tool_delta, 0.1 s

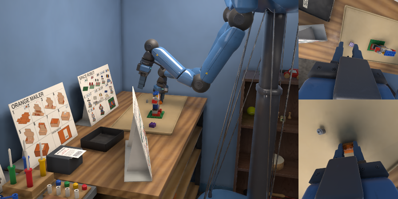R 71 676 2267, -11 97 22, 88 0 47, 30. L -42 439 1765, -24 97 10, 19 -5 98, 30. Base. Camera 706, 0 28 96, 100 0 0

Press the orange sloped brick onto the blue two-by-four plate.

R500499495500500500470 L500500500 B500500500
